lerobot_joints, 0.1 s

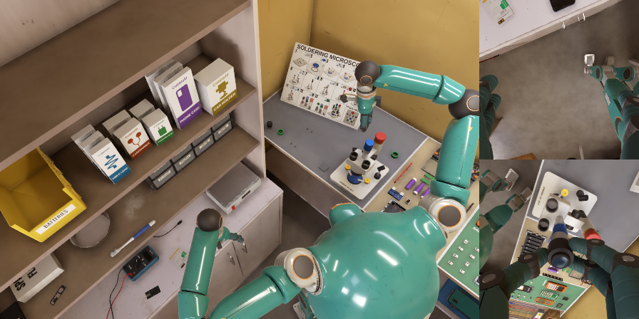R joints 132 65 -93 92 -55 107 -88, 405 -202 368, -12 -14 -98, 79 -62 -1, 18, tips 0 -18 145, 12 18 146, -12 16 146. L joints 116 130 -97 138 -73 93 -61, 223 422 204, 0 0 -100, 0 -100 0, 126, tips 0 75 145, 12 -74 147, -12 -74 147. Torso joints 479. Base. Camera -198 390 1350, 54 -11 -84, -33 -94 -9
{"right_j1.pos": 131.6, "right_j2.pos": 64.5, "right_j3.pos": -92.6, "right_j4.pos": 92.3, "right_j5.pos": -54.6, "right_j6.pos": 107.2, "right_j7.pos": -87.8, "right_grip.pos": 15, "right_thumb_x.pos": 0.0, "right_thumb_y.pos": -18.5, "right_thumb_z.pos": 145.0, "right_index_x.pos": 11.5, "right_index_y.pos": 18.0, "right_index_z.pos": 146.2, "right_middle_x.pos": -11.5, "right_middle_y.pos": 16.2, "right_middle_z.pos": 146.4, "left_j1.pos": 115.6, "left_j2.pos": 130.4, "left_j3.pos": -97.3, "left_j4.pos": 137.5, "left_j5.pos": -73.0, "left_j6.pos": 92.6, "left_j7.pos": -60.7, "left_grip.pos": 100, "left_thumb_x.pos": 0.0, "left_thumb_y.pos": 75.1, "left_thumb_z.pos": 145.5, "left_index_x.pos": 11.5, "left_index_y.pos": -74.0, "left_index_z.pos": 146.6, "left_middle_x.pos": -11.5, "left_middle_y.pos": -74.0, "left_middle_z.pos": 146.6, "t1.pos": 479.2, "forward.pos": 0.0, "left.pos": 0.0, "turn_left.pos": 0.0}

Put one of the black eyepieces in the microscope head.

{"right_j1.pos": 128.4, "right_j2.pos": 64.7, "right_j3.pos": -90.4, "right_j4.pos": 99.6, "right_j5.pos": -56.4, "right_j6.pos": 103.0, "right_j7.pos": -91.5, "right_grip.pos": 3, "right_thumb_x.pos": 0.0, "right_thumb_y.pos": -3.0, "right_thumb_z.pos": 138.8, "right_index_x.pos": 11.5, "right_index_y.pos": 6.7, "right_index_z.pos": 142.0, "right_middle_x.pos": -11.5, "right_middle_y.pos": 4.4, "right_middle_z.pos": 142.2, "left_j1.pos": 115.8, "left_j2.pos": 130.5, "left_j3.pos": -97.1, "left_j4.pos": 137.6, "left_j5.pos": -72.9, "left_j6.pos": 92.7, "left_j7.pos": -60.6, "left_grip.pos": 100, "left_thumb_x.pos": 0.0, "left_thumb_y.pos": 75.1, "left_thumb_z.pos": 145.4, "left_index_x.pos": 11.5, "left_index_y.pos": -74.0, "left_index_z.pos": 146.6, "left_middle_x.pos": -11.5, "left_middle_y.pos": -74.0, "left_middle_z.pos": 146.6, "t1.pos": 479.0, "forward.pos": 0.0, "left.pos": 0.0, "turn_left.pos": 0.0}
